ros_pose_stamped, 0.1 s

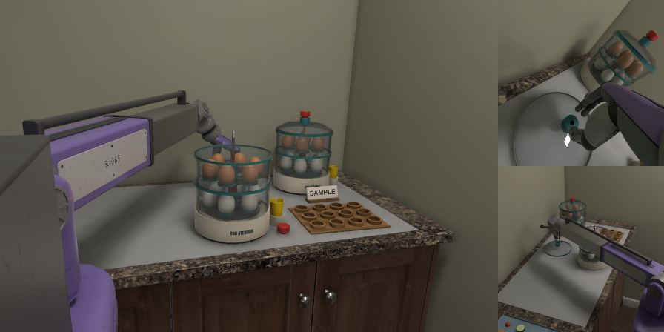R 798 -459 79, 0 0 -100, 17 -98 0, 28, tips 15 26 122, 24 69 123, 6 70 123, -8 31 78, -18 32 71. Base. Camera -388 -167 440, 92 -29 -27, -29 -96 3
pose: {position: {x: 0.7975, y: -0.4586, z: 0.0790}, orientation: {x: -0.996, y: -0.087, z: -0.002, w: 0.001}}
gripper: {position: 0.0282}
thumb: {thumb_x: 0.0150, thumb_y: 0.0262, thumb_z: 0.1219}
index: {index_x: 0.0237, index_y: 0.0693, index_z: 0.1229}
middle: {middle_x: 0.0065, middle_y: 0.0695, middle_z: 0.1229}
ring: {ring_x: -0.0085, ring_y: 0.0311, ring_z: 0.0784}
little: {little_x: -0.0182, little_y: 0.0324, little_z: 0.0705}
base: {forward: 0.0000, left: 0.0000, turn_left: 0.000}

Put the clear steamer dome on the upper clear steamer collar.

pose: {position: {x: 0.7977, y: -0.4591, z: 0.0797}, orientation: {x: -0.996, y: -0.087, z: -0.001, w: 0.001}}
gripper: {position: 0.0446}
thumb: {thumb_x: 0.0150, thumb_y: 0.0174, thumb_z: 0.1216}
index: {index_x: 0.0237, index_y: 0.0777, index_z: 0.1229}
middle: {middle_x: 0.0065, middle_y: 0.0773, middle_z: 0.1229}
ring: {ring_x: -0.0081, ring_y: 0.0315, ring_z: 0.0780}
little: {little_x: -0.0175, little_y: 0.0323, little_z: 0.0711}
